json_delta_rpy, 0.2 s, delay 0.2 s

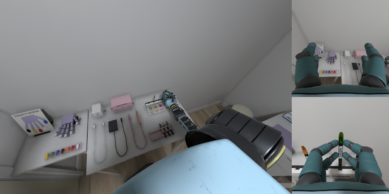R 494 -477 923, 97 -23 -1, -23 -97 3, 8, tips 19 -11 131, 19 14 131, -19 12 131, -19 -12 131. L 437 317 1331, 88 -31 -37, -27 -95 14, 112, tips 19 66 131, 19 -66 131, -19 -66 131, -19 66 131. Base. Head -33 50. Camera 117 -41 1536, 54 -35 -76, -54 -84 0

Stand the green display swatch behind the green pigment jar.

{"right": {"position": {"x": 0.4, "y": 0.5, "z": -11.3}, "grip": 0.05}}
